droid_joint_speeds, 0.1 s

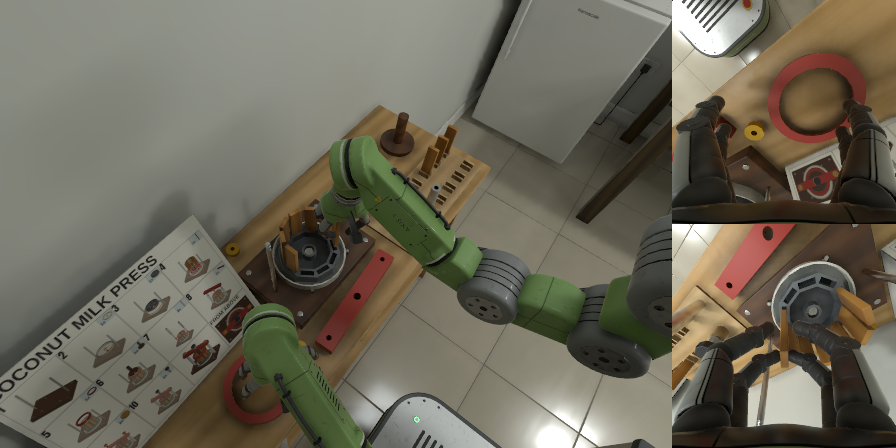R joints -6 -4 64 60 113 148 69, 551 -178 181, 14 -10 -99, 59 81 0, 18, tips 18 -17 147, 18 17 147, -18 10 144, -18 -10 144. L joints -12 -3 28 89 116 153 3, 462 114 63, 0 0 -100, 58 81 0, 126, tips 18 74 147, 18 -74 146, -18 -74 147, -18 74 146. Torso joints 699. Base. Camera 293 222 928, 30 -45 -84, -78 -62 5

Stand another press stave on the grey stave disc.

[-0.03, -0.01, -0.02, 0.03, 0.01, -0.02, 0.04, 0.85, 0.000, 0.000, 0.000, 0.000, 0.000, 0.000, 0.000, 0.000, 0.000, 0.000, 0.000, 0.000, 0.00, 0.00, 0.00, 0.00, 0.00, 0.00, 0.00, 0.00, 0.000, 0.000, 0.000, 0.000, 0.000, 0.000, 0.000, 0.000, 0.000, 0.000, 0.000, 0.000, 0.000, 0.000, 0.000, 0.00]
